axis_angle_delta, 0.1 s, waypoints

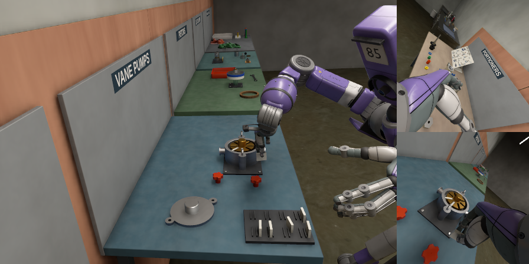R 485 -163 129, -6 -2 -100, 10 -99 2, 4, tips 15 37 124, 24 55 126, 7 56 125, -10 42 57. L 400 406 397, 95 -20 -22, -14 -95 29, 96, tips 15 12 123, 21 -106 124, 4 -106 125, -13 -107 122. Base. Camera 572 873 698, 13 -90 -42, -99 -12 -6

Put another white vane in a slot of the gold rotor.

right position: 0.7 -2.5 0.5; rotation: -0.05 -0.02 -1.00 9.5; gripper: 0.0; thumb: 0.1 0.9 -0.2; index: -0.1 -0.5 -0.2; middle: 0.0 -0.4 -0.2; ring: 0.0 -0.1 0.1
left position: 0.0 0.0 0.0
base: 0.0 0.1 0.0
